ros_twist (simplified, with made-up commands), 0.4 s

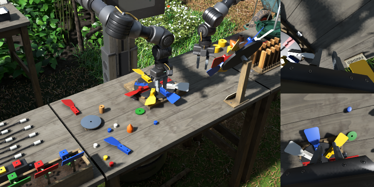R 467 -42 112, 4 1 -100, 15 -99 0, 33. L 418 248 125, 11 -10 -99, 68 74 0, 33. Base. Camera 1664 -814 1119, -71 38 -59, 48 88 0

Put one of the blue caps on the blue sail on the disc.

right_twist: {linear: {x: 0.141, y: -0.212, z: -0.023}, angular: {x: 0.03, y: -0.16, z: 0.15}}
right_gripper: {position: 0.033}
left_twist: {linear: {x: 0.102, y: -0.233, z: -0.032}, angular: {x: -0.16, y: -0.17, z: -0.11}}
left_gripper: {position: 0.033}
cmd_vel: {linear: {x: 0.000, y: 0.000}, angular: {z: 0.000}}
